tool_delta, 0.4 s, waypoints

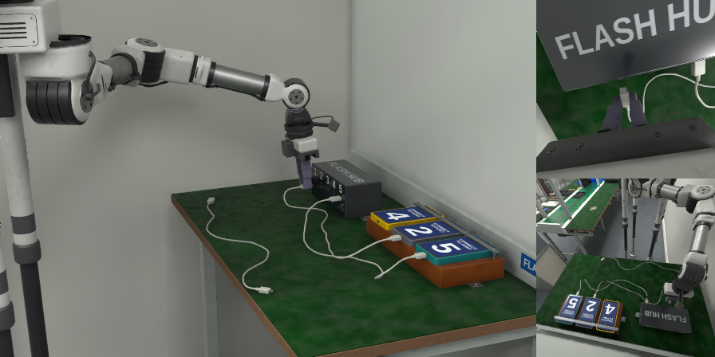R 79 609 1966, 11 99 3, 32 0 -95, 14. Base. Camera 1403, -1 29 96, 100 2 0

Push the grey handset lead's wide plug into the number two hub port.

R517500502500500500486 B500500500
